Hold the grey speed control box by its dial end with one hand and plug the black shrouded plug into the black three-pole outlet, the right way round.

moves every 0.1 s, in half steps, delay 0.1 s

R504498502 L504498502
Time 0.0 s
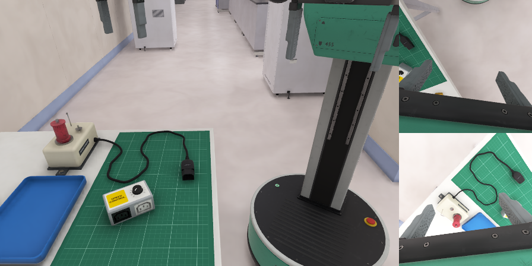C532 R454533419501600501583500444110e477463508 L550531352500600500583500443110e633486311

hold
R499498506500502500500
R494500513499506502500
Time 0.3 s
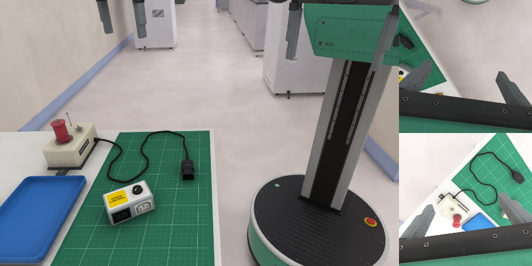C532 R454533419501600501583499444110e477463508 L550531352500600500582500443110e633486311

R487504521499510502500
R484508528499512502500
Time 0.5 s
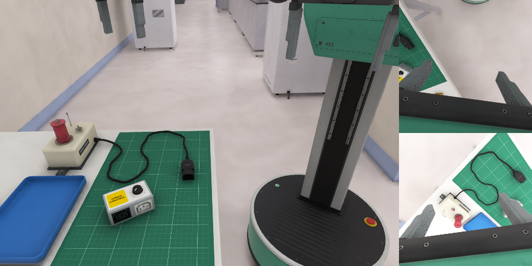C532 R452533420500600500581500441110e477464510 L550531352500600500582500443110e633486311

R479512534498514504500
R476518539498518504500e502524528
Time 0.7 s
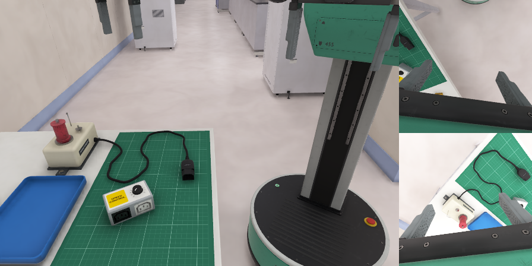C532 R450534424500600500578500437110e478467514 L550531352500600500582500443110e633486311

R474522543498520504500e504526529
R476528544497522501500e502536532
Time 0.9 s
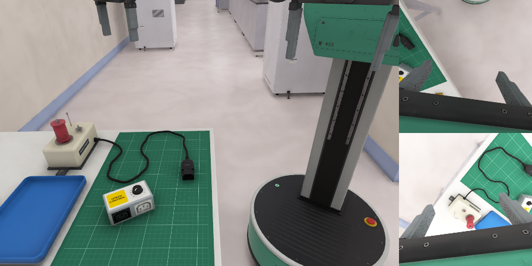C532 R448536427499600499574500433110e478469515 L550531352500600500582500443110e633486311

R478536545497524501500 L503498499
R479544543497524501500
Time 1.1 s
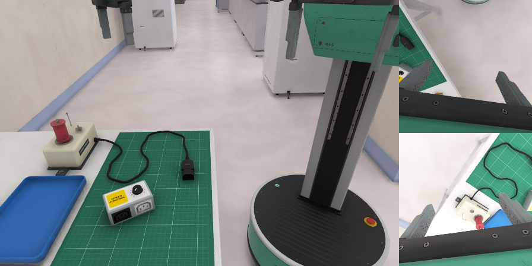C532 R445540431499600498569499427110e478473520 L550531352500600500582500443110e633486311

R481552538497524501500e499562529
R487560531498524499500e497568523
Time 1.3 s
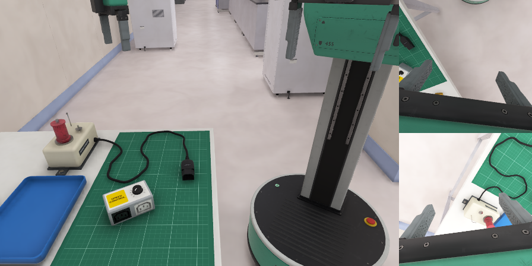C532 R441546437498600497560498420110e478483525 L550531352500600500582500443110e633486311

R494566521498522499500e495574515
R500570509498522499500e493582510
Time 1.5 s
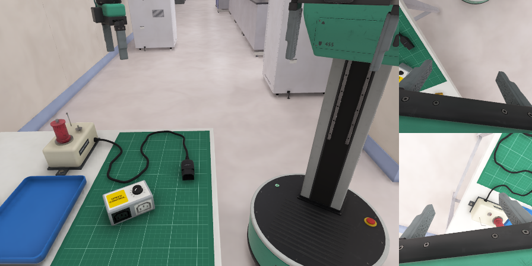C532 R439554440499600496552497415110e478491528 L549531352500600500582500443110e633486311

R506574496498520499500e488592501
R513576479498516499500
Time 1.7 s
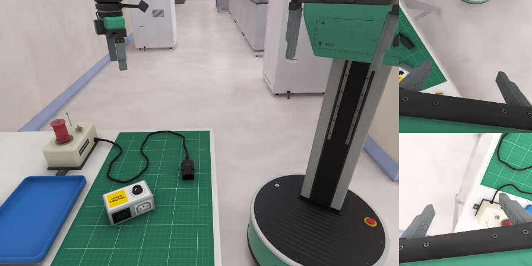C532 R439560440499600495546496411110e478495528 L550531352500600500582500443110e633486311

R517574462498512499500e482596473
R522570446498510499500e481590462
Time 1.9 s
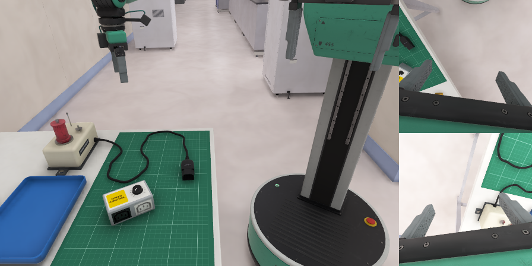C532 R440568438499600494541495409110e476505527 L550531352500600500582500443110e633486311

R528560431496508503500e482588451
R533554420498506504500e480578441
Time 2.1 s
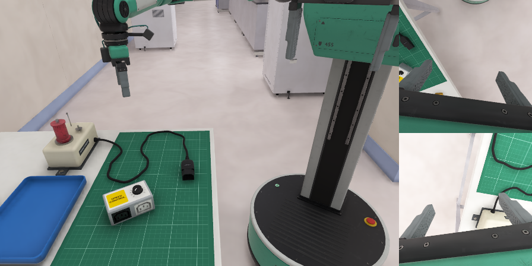C532 R443578430499600494536494407110e474519520 L549531352500600500582500443110e633486311

R536546411497502505500e479568429
R539534401497500510500e478554419
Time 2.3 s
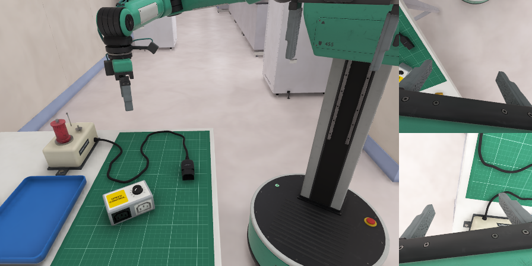C532 R446583424498600493535494406110e473523517 L549531352500600500582500443110e633486311

R542524398497498510500e479542416
R541510395496496512500e479530411
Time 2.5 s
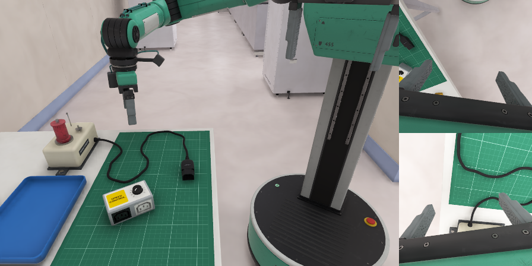C532 R451588410494600492535495406110e469531504 L549531352500600500582500443110e633486311

R540502397495496515500e482522411
R542494398496494518500e485516410
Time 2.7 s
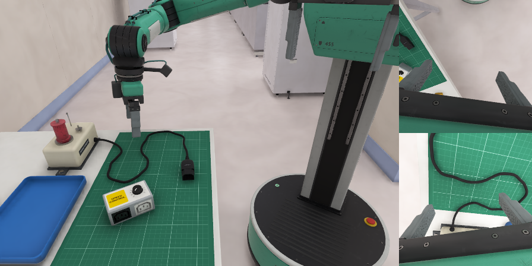C532 R454589401491599492536495407110e468532499 L549531352500600500582500443110e633486311

R541486404496494518500e488506409
R539480410494494517500e489496414
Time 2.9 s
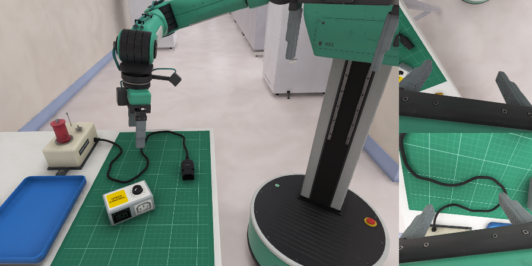C532 R460589387483598489539497408110e466534484 L550531352500600500582500443110e633486311

R537476418493494519500e493490420
R534472428495494520500e495486426
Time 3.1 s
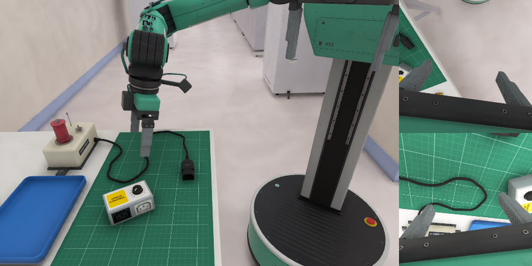C532 R463587380478597487541497409110e465533479 L550531352500600500582500443110e633486311

R530472435494494517500e496480431
R527474442495494515500e498482441
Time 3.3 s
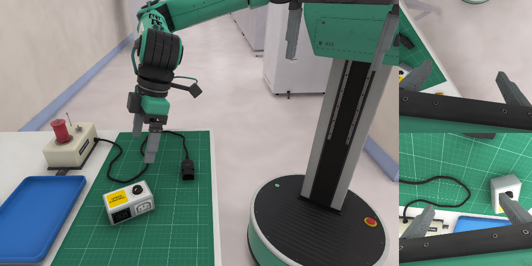C532 R467584370470594484544499410110e465530468 L550531352500600500582500443110e633486311

R522474451495494515500e501486449
R520476461496496513500e501484458
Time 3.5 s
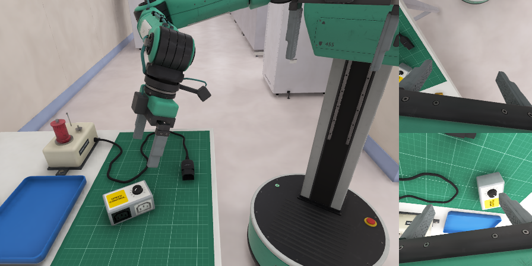C532 R470581363465592481546499411110e465529462 L550531352500600500582500443110e633486311

R518480469496496509500e501486467
R513484478496498507500e502490474
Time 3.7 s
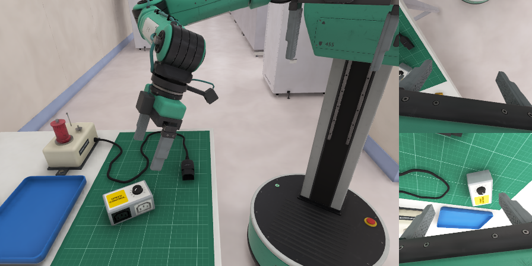C532 R471580360462590480547500412110e465527460 L549531352500600500582500443110e633486311

R509488487497498505500e502496483
Re500494491
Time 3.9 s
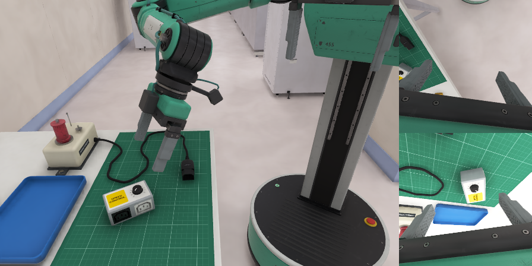C532 R473578357460589478547500412110e465526458 L550531352500600500582500443110e633486311

hold
hold
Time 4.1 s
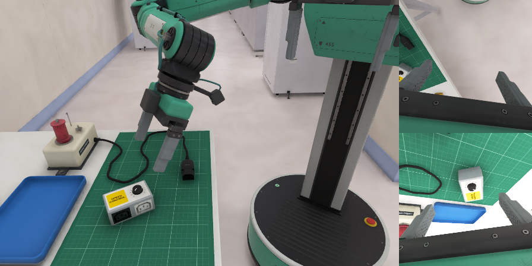C532 R473578357459588477548500412110e465525457 L550531352500600500582500443110e633486311

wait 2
R504498502
R505496503
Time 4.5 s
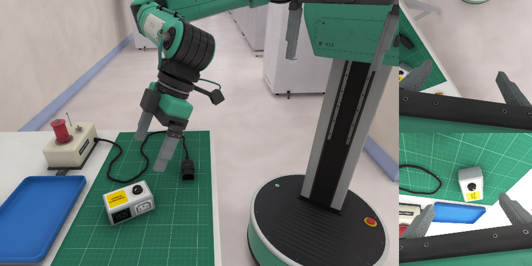C532 R473577357459588477548500412110e465525457 L550531352500600500582500443110e633486311

hold
hold
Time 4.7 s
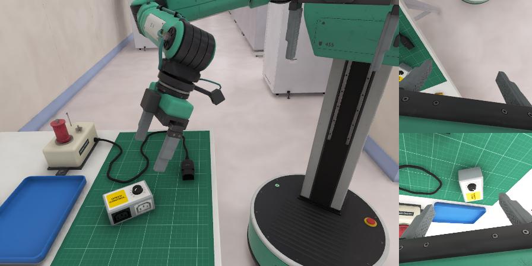C532 R473577357459588477548500412110e465525457 L550531352500600500582500443110e633486311

R503500499500500500474
R499508493498500504500
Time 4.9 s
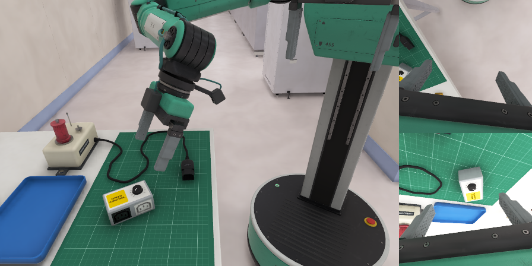C532 R473577357459588477548500412110e465525457 L550531352500600500582500443110e633486311

R496522487498500508500
R489542477496500512500
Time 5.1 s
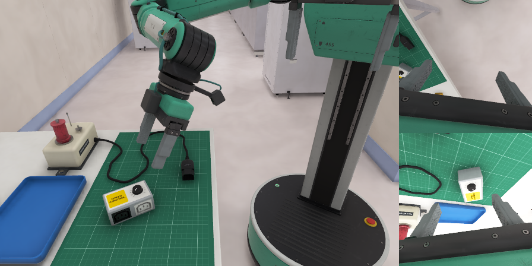C532 R473578356458588477548500412084e465526457 L550531352500600500582500443110e633486311

R484558470493500514500
R481564475495500511500
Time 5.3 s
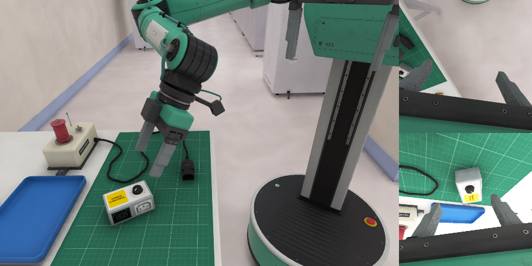C532 R471585353453585475548501412084e467530454 L550531352500600500582500443110e633486311

R480560481496500507492
R482554487
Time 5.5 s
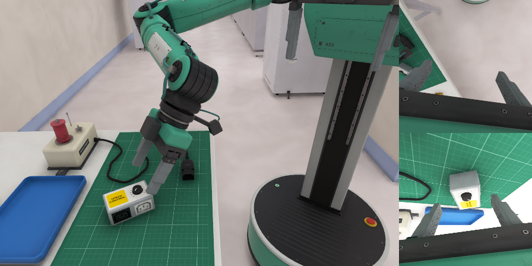C532 R469592350451583474548501412084e468534452 L550531352500600500582500443110e633486311

R488548492e508518488
R491532496e506512492
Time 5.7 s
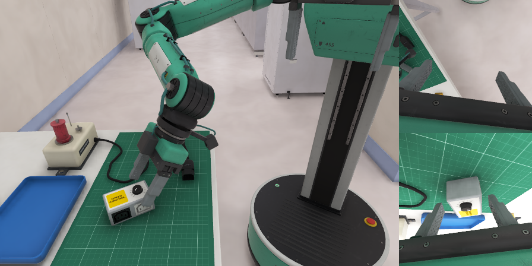C532 R467597349450582474548501412076e469535451 L549531352500600500582500443110e633486311

R495518497e505508494
R498508499
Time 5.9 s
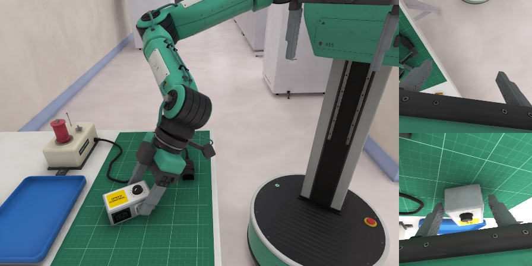C532 R466601348450582474548501412076e469536451 L550531352500600500582500443110e633486311

hold
hold
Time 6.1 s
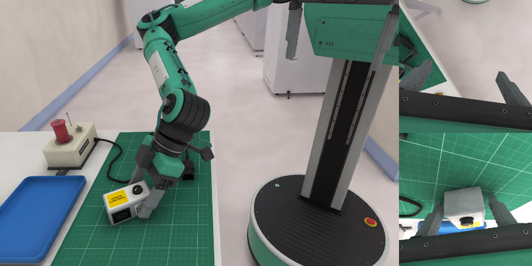C532 R465602348450582473548501412076e469537451 L550531352500600500582500443110e633486311

R504496502500500500460
R502496501500500500460
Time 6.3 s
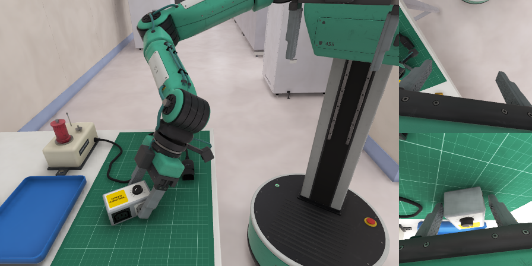C532 R465602348450582473548501412075e469537451 L550531352500600500582500443110e633486311

R502496501500500500460
R502498501499500502490
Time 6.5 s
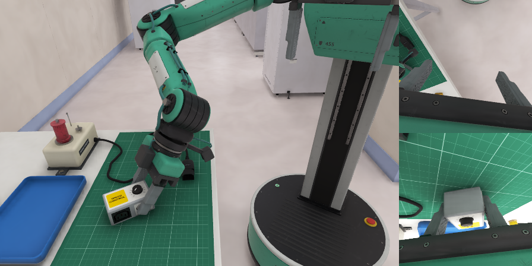C532 R465602348450582473548501412056e469537451 L550531352500600500582500443110e633486311

R502498501499500502490
R502498501500500500490
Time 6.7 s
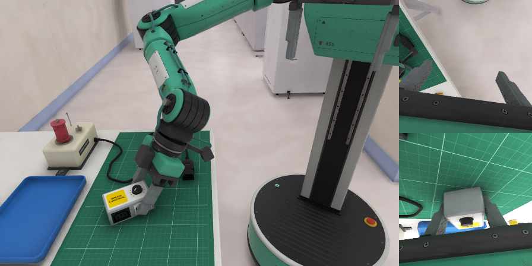C532 R465602348450582473548501412056e469537451 L550531352500600500582500443110e633486311

R502496501
R504492502500496500500
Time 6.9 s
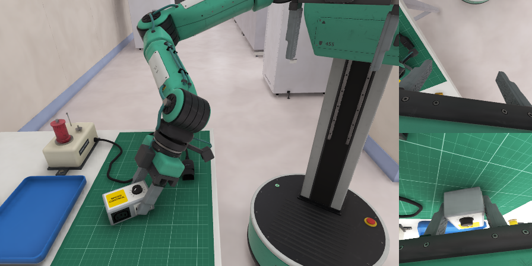C532 R465602348450582473548500412056e469537451 L550531352500600500582500443110e633486311

R504486502500488500500
R504474502499480502500
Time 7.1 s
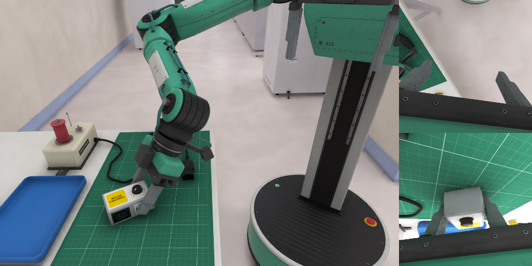C532 R465602348451582472550500413056e469536452 L549531352500600500582500443110e633486311

R504466504499472502500
R504466504500468500500
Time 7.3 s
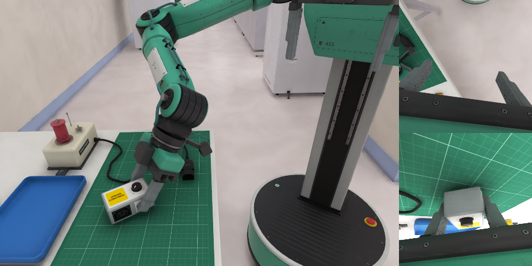C532 R466599348453582467558501418056e467534456 L549531352500600500582500443110e633486311

R504468504500466500500
R504472504500464500500e488474528
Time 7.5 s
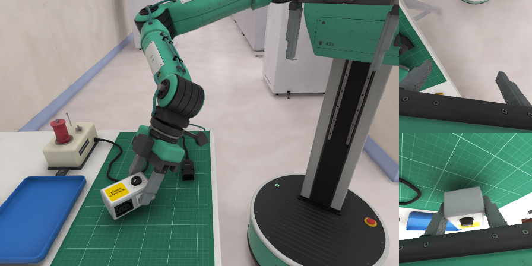C532 R466596349458582462568500426056e466531460 L550531352500600500582500443110e633486311

R503476504500464500500
R503480504500466500500
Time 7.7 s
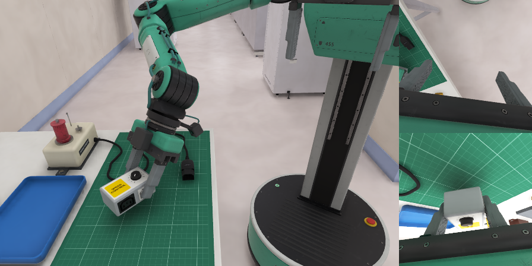C532 R466593349462582458575500434056e465530461 L550531352500600500582500443110e633486311

R503482504500466500500
R503486504500464500500
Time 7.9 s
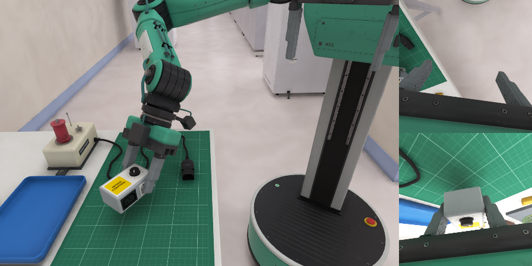C532 R466591350470582452585500447056e464527466 L549531352500600500582500443110e633486311

R503488504500464500500
R503490504499466502500
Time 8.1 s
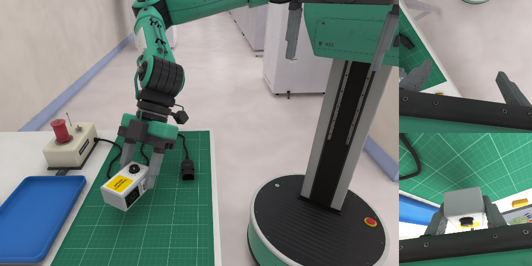C532 R466590350477583448592500460056e463525469 L549531352500600500582500443110e633486311

R504494502500466500500 L502500501500500500460
R504498502500464500500 L493510505499498502460
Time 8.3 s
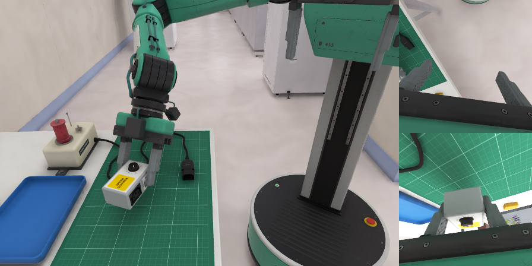C532 R466590350482582446595500469056e463525470 L549531352500600500582500443110e633486311

R504500502500464500500e498488504 L481522511496498503464
R504502502500464500500 L462540517493496505500
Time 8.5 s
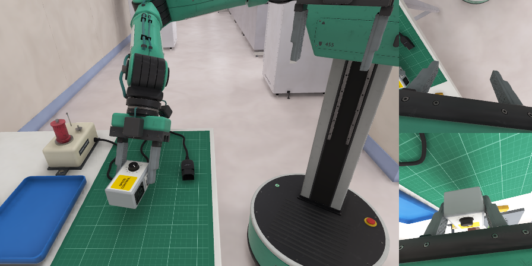C532 R466590350490582444598500483056e463524471 L549532352499600500583500444078e632486311

R502502501500466500500 L445556524490494506500
R502506501500466500500 L436566529489492508500
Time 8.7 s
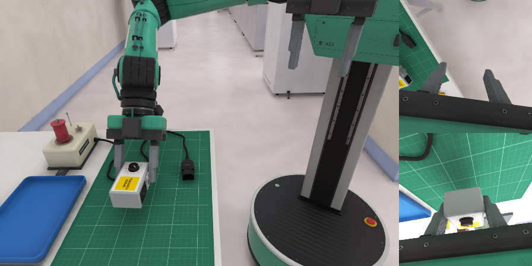C532 R466590350498582443600500496056e463522472 L544536354498600497584500445064e628488313

R502506501499464502500 L432570529489492508500
R503508499499464502500 L432570529489492508500
